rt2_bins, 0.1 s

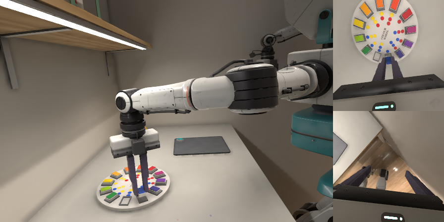R 407 -169 997, 0 0 -100, 0 -100 0, 128. L 248 676 827, 0 0 -100, -15 -99 0, 19. Camera -257 863 1165, 84 -49 -21, -52 -85 -8

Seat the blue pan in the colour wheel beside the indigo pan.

0 128 128 128 128 128 128 0 128 128 126 128 128 128 228
